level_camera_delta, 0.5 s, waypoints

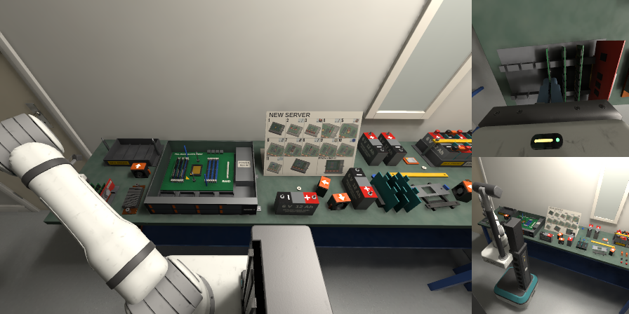R -640 706 457, 1 100 0, 100 -1 -1, 3. Base. Head -90 46. Camera 737, 0 72 70, 100 0 0

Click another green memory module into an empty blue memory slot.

R511406504500500500497 B500500500
